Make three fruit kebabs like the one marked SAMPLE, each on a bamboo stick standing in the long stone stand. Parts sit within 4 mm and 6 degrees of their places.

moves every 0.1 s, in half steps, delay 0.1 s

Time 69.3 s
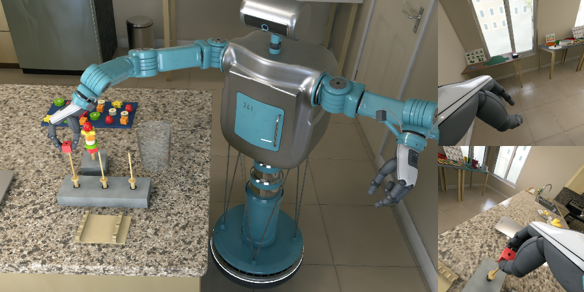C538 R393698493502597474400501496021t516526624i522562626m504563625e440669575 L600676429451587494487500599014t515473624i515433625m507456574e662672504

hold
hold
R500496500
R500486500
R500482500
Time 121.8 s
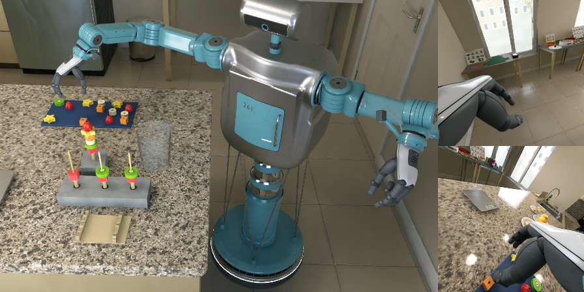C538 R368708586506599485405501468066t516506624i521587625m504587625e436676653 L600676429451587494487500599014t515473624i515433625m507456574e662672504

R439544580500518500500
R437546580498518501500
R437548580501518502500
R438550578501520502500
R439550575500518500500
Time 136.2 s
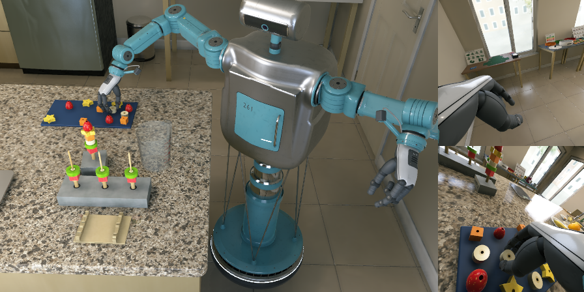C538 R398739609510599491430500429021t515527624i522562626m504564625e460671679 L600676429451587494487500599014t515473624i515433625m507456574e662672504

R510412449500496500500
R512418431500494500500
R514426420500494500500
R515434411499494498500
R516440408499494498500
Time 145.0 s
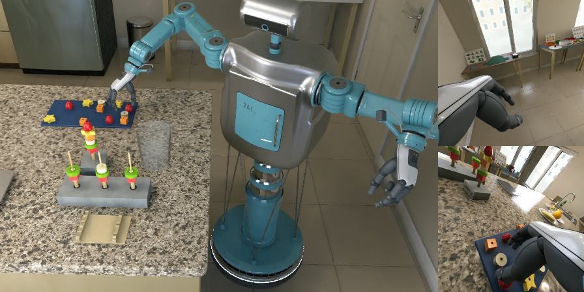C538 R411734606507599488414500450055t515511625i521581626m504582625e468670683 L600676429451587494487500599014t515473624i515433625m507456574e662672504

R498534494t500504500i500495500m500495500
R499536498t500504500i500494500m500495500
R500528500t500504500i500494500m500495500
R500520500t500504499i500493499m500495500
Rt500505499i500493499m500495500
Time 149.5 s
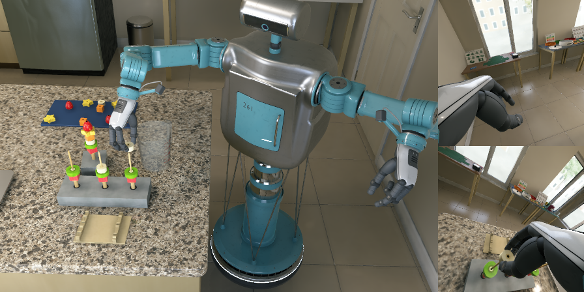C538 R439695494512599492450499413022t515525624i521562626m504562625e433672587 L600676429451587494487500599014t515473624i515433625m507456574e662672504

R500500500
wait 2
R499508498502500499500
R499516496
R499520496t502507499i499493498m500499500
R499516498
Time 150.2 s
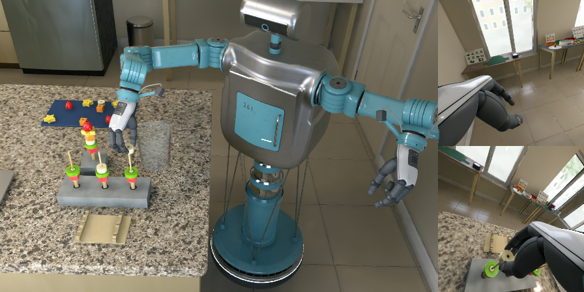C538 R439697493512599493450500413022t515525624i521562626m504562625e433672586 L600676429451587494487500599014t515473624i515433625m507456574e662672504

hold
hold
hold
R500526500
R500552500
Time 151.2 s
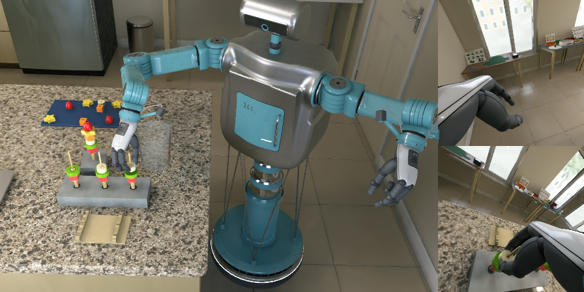C538 R439715493512599493450500413022t516525625i521562626m504562625e432681588 L600676429451587494487500599014t515473624i515433625m507456574e662672504

hold
Rt500507499i500493498
hold
hold
Rt500504499i500497499
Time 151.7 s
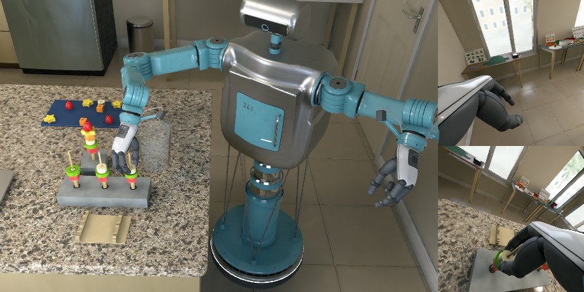C538 R439716493512599493450500413022t515525625i521561626m504562625e432681589 L600676429451587494487500599014t515473624i515433625m507456574e662672504

R500498500t501500500i499500500
Rt501499500i500501500m500501500
R500492500t501499500i500502500m500502500
R500468500t500498500i500502500m500503500
R500438500t500497500i500503500m500504500
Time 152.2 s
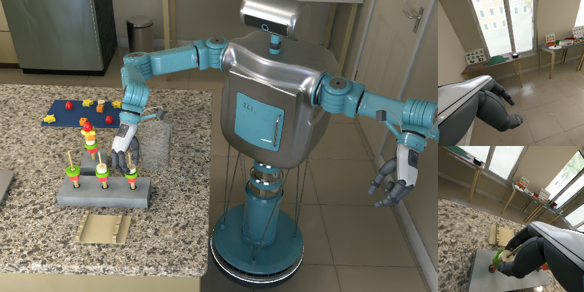C538 R439715493512599493450500413026t516523625i521564626m504563625e432681589 L600676429451587494487500599014t515473624i515433625m507456574e662672504

R501414502t500493500i500511500m500511500
R497406510t500489500i500515500m500515500
R486420536500502500500t500490500i500515500m500515500
R472444565502504499500t500495500m500509500
R460472591502504499500e475490580
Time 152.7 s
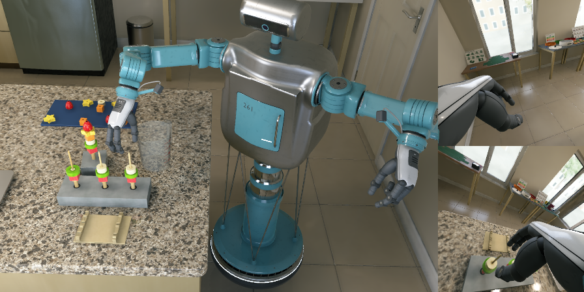C538 R437695498512599493450500414053t516512625i521580626m504580625e432673589 L600676429451587494487500599014t515473624i515433625m507456574e662672504

R456490601500506500500e475502596
R454506604500506500500e480510602
R454516604502506499500e488512606
R454518604502506499500
R456522603500506500500
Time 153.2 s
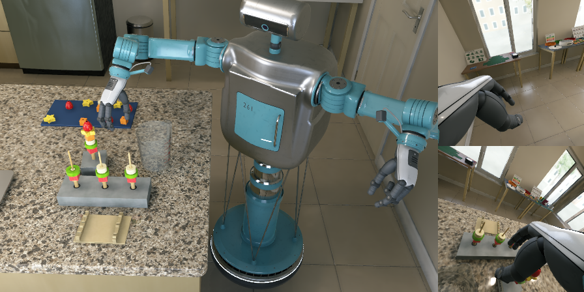C538 R425694524512599492445500416055t516512625i521582626m504582625e427673613 L600676429451587494487500599014t515473624i515433625m507456574e662672504

R458526602500506500500
R456528601502506499500
R456528601502506499500
R456530601
R457532600500504500500
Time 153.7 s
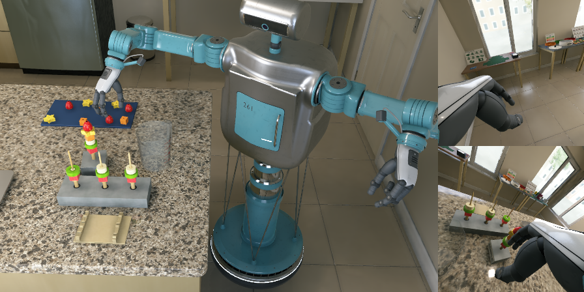C538 R414701551511599492441500419055t516512625i521582626m504582625e431676641 L600676429451587494487500599014t515473624i515433625m507456574e662672504

R457534598500506500500
R457536598502506499500
R457536598502506499500e549492571
R457536598500506500500e547496559
R457538598500506500500
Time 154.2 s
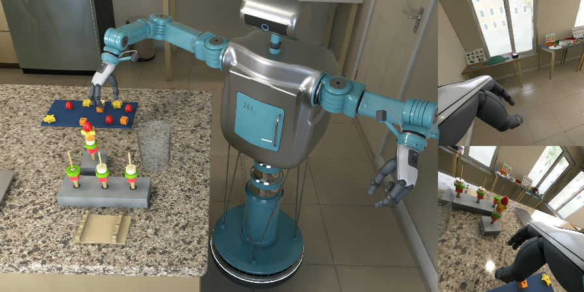C538 R403710577511599492437500422055t516512625i521582626m504582625e443674663 L600676429451587494487500599014t515473624i515433625m507456574e662672504

R459540598500506500500
R459540598500506500500
R459542598500506500500
R458544596502506499500
R458546596502506499500e519510516
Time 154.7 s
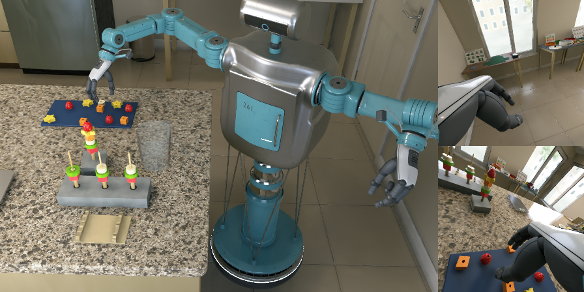C538 R393721603511599490433500426055t516512625i521582626m504582625e454673675 L600676429451587494487500599014t515473624i515433625m507456574e662672504

R459548593500506500500
R465546582
R472542567501504502500
R483528539
R493516516
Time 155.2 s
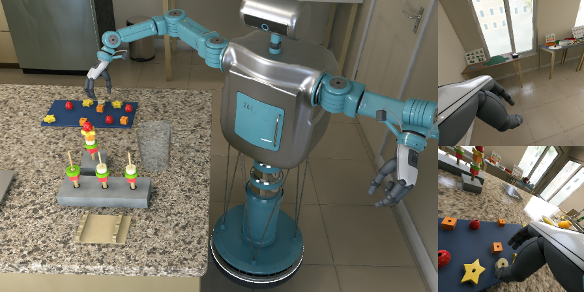C538 R384732624510599490430500429055t516512625i521582626m504582625e458675678 L600676429451587494487500599014t515473624i515433625m507456574e662672504

R497506503502500499500
hold
hold
hold
R499512498t500508500i500496500m500495500
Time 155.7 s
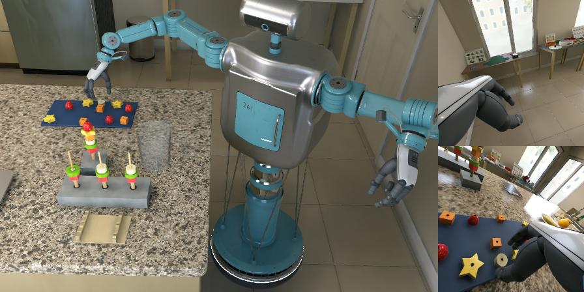C538 R383733625510599491430501429055t516512625i521582626m504582625e458676678 L600676429451587494487500599014t515473624i515433625m507456574e662672504

R497524497498500501500
R495532498i500495500m500495500
R497536499t499505500i500495500m500495500
R500530500t499505500i500494500m500495500
R500520500i500494500m500495500
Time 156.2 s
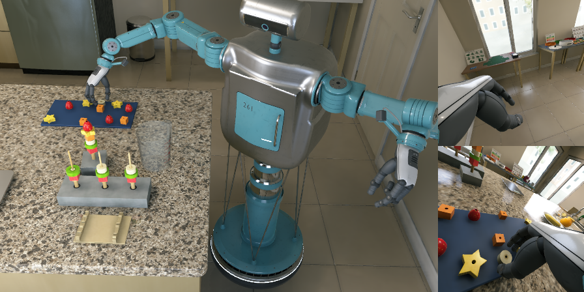C538 R383740625510599490430500429040t515520625i521576626m504575625e457677677 L600676429451587494487500599014t515473624i515433625m507456574e662672504

Rt500505500i500493500m500495500
Rt500505500i500493500m500495500
R500500500t500506500i500493500m500495500
Rt500506500i500493500m500495500
Rt500501499i500498499m500495500
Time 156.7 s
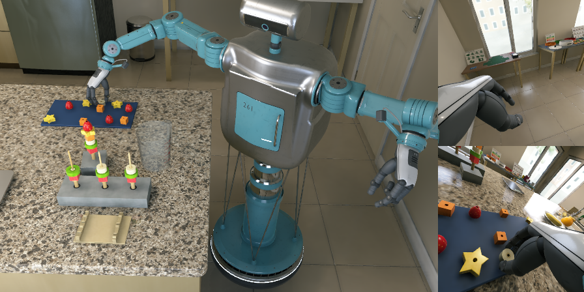C538 R382742625510599490430500429025t515527625i521567626m504567625e456677676 L600676429451587494487500599014t515473624i515433625m507456574e662672504

Rm500495500
Rt501506499i500495499m500499500
Rt501511498i500493499m500500499
Rt501510498i500494499
Rt500508498m500499499
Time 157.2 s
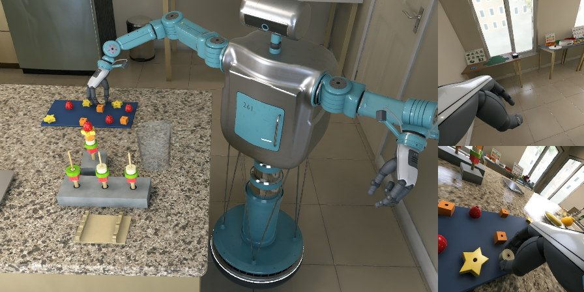C538 R383742625510599490430500429022t515528625i521564626m504565625e456677676 L600676429451587494487500599014t515473624i515433625m507456574e662672504

hold
R500486500
R500462500
R501438487
R504418466500502500500i500494499
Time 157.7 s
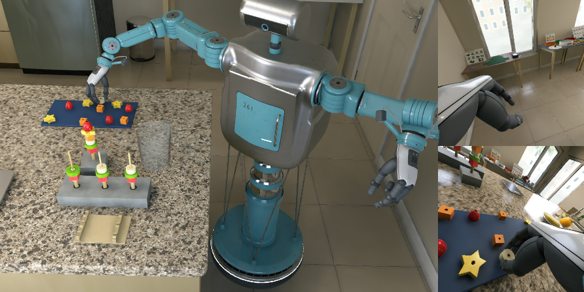C538 R383737625510599490430500429022t515528624i521564626m504566625e457677677 L600676429451587494487500599014t515473624i515433625m507456574e662672504

R506414444500504500500m500498499
R508420426500504500500e478492483
R507430414500504500500t501508498
R507436407500506500500i499493498m500498499
R510444404500506500500t502509498
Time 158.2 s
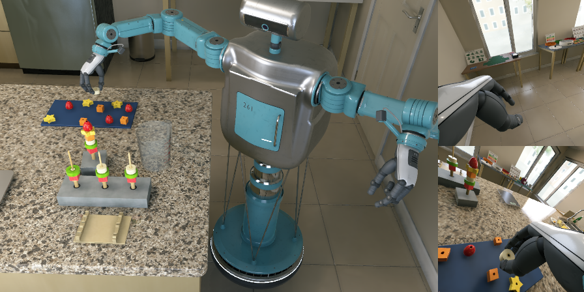C538 R384717607509599490427500431021t515528624i522564626m504565625e454674674 L600676429451587494487500599014t515473624i515433625m507456574e662672504

R511446401500506500500
R510450399500506500500
R510454399
R509458398498506501500
R509458398498506501500
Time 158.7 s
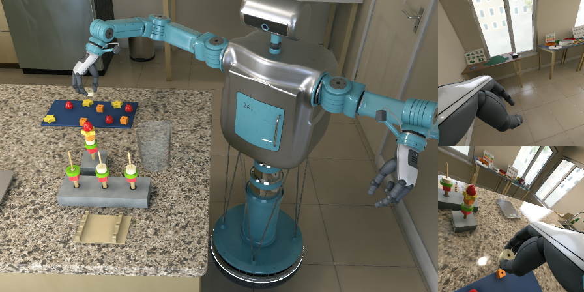C538 R386703581509599490424500435021t515528624i521564626m504565625e442674661 L600676429451587493487500599014t515473624i515433625m507456574e662672504

R511460395500506500500
R511464395500506500500
R510466393500506500500e465494404
R512468392500506500500e473490397
R512468392500506500500e480488394
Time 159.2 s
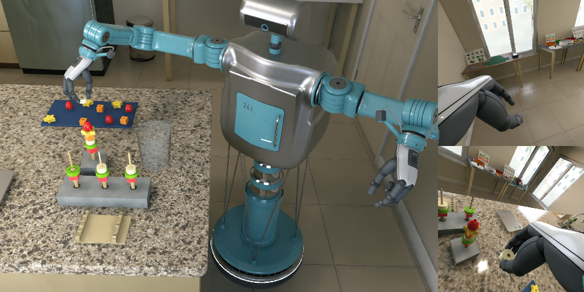C538 R389694554509599489420500439021t515528624i521564626m504565625e430676638 L600676429451587493487500599014t515473624i515433625m507456574e662672504

R512476392498506501500e487488396
R510478393498506501500e495486394
R511478391500506500500e504478395
R513482390501506502500e514476392
R511488391499506503500e521478389
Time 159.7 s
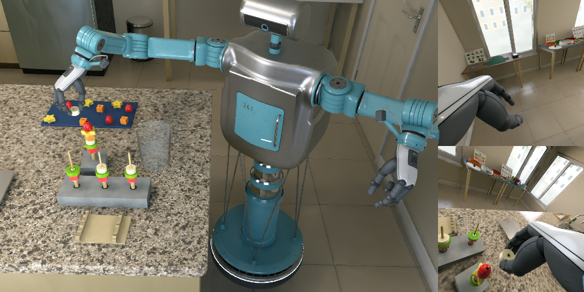C538 R391687525509599489417501444021t515528624i521564626m504565625e427671610 L600676429451587494487500599014t515473624i515433625m507456574e662672504

R510496389498506501500
R511508391498508501500
R509524402
R506542422499504503500
R503544452t500508498
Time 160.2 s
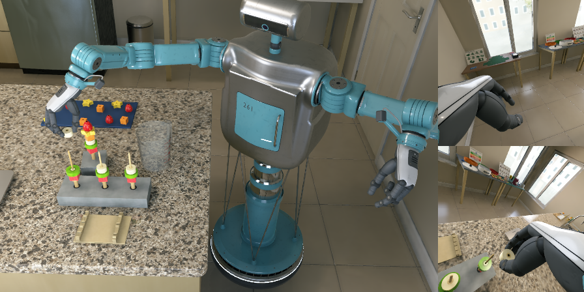C538 R394689498508599488414500448021t515528624i521564626m504565625e436667582 L600676429451587494487500599014t515473624i515433625m507456574e662672504

R500532478
R498516494
hold
R500502500
hold
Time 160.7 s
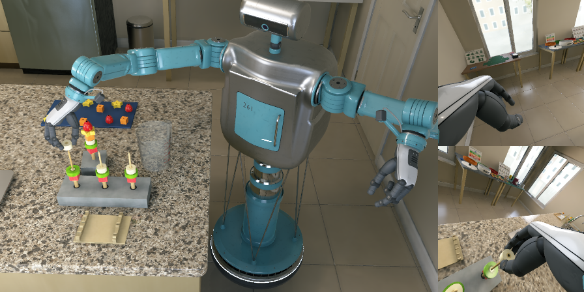C538 R394695493507599487414499449021t514528624i521564626m504565625e439669576 L600676429451587494487500599014t515473624i515433625m507456574e662672504

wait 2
R500508500
R501516502501502497500
R501520502
R500516500
hold
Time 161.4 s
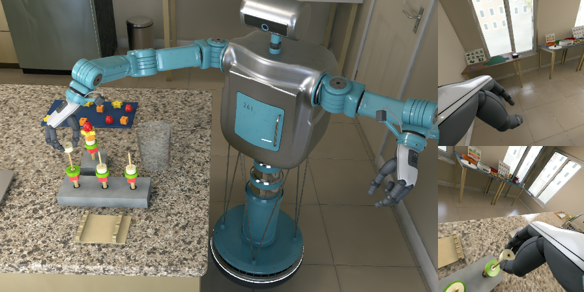C538 R394698493508599488413501450021t514528624i521564626m504565625e438671577 L600676429451587494487500599014t515473624i515433625m507456574e662672504

hold
hold
R500524500
R500550500
R498570501
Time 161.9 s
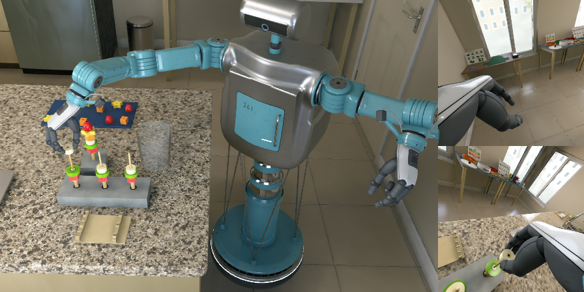C538 R394700493508599488414501450021t514528624i521564626m504565625e438672577 L600676429451587494487500599014t515473624i515433625m507456574e662672504

R500572500
R500558500e494524511
R500538500t502508499
R500518500
hold
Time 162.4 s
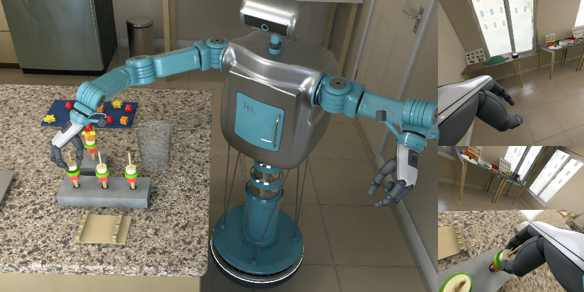C538 R394715493508599488413501450021t514528624i521564626m504565625e436680580 L600676429451587494487500599014t515473624i515433625m507456574e662672504

hold
hold
Rt501504499i500497499m500499500
R500498500t500500499i500499500m500500501
R500496500t500499500i500501500m500501500
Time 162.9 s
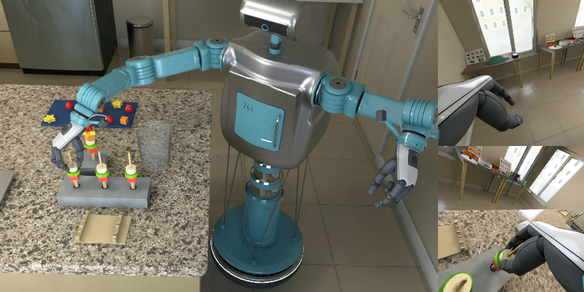C538 R394716493508599488413501450022t515528625i521564626m504565625e436680580 L600676429451587494487500599014t515473624i515433625m507456574e662672504

R500492500t500499500i500502500m500502500
R500468500t500498500i500502499m500503499
R500440500t500497500i500503500m500503500
R503412501t500493500i500509500m500509500
R504400509500498500500t500489500i500513500m500513501
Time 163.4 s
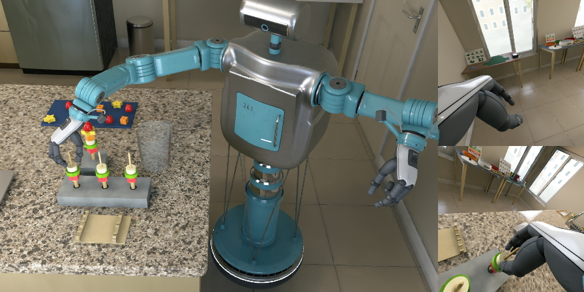C538 R394710493508599488414501450027t515525625i521567626m504568625e436677579 L600676429451587494487500599014t515473624i515433625m507456574e662672504

R505406535500490500500m500510500
R508424565500484500500t500495499m500504500
R512450592500478500500i500501500e457494598
R515468606500476500500
R518488611502474499500
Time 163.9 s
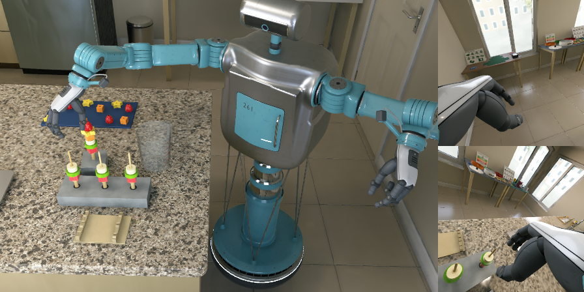C538 R396689505509599488419500441049t515515624i521579626m504579625e432669590 L600676429451587494487500599014t515473624i515433625m507456574e662672504

R518500611502472499500
R518510611502472499500
R518516613501474497500
R518522611501474497500
R517526609501474497500
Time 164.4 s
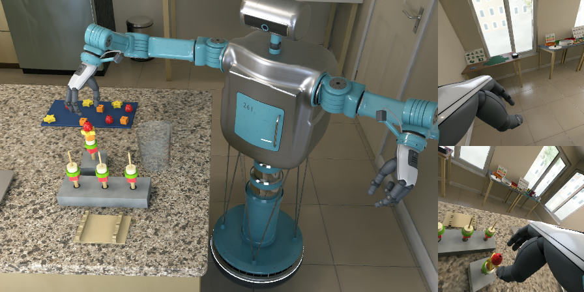C538 R401688534510599491435500424049t515515624i521579626m504579625e427674620 L600676429451587494487500599014t515473624i515433625m507456574e662672504

R518532607501474497500
R518538607502474499500
R517544605500474500500
R516548601499476498500
R514554597501476497500
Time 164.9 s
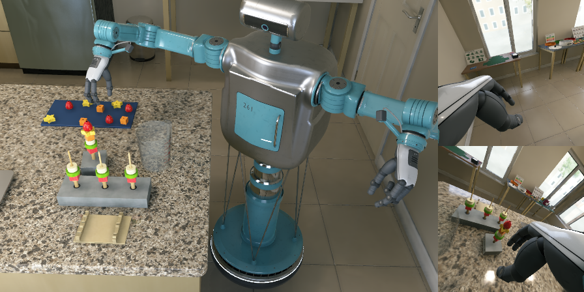C538 R406697562512599494454500411049t515515624i521579626m504579625e434676649 L600676429451587494487500599014t515473624i515433625m507456574e662672504

R515560593502478499500e555484580
R514568587502480499500
R512576581499480498500
R510588569499482498500
R507592555500486500500
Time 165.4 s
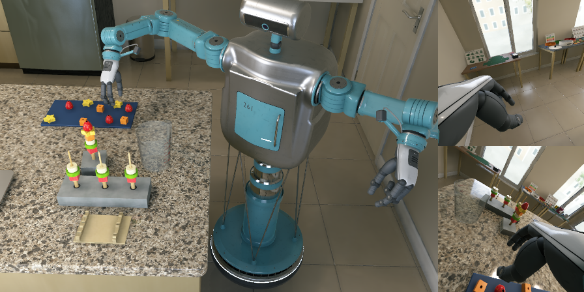C538 R410713586514599496473500404049t515515624i521579626m504579625e449672670 L600676429451587494487500599014t515473624i515433625m507456574e663672504

R506584536
R504570520503496501500
R501544508
R501522502500498500500
hold
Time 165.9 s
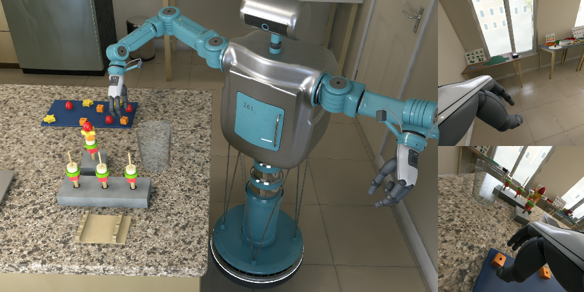C538 R411733595514599498479501402049t515515624i521579626m504579625e452671673 L600676429451587494487500599014t515473624i515433625m507456574e662672504

hold
hold
R504512499t500505500i500494499m500495500
R507524497
R506532498500502500500i500495500m500495500
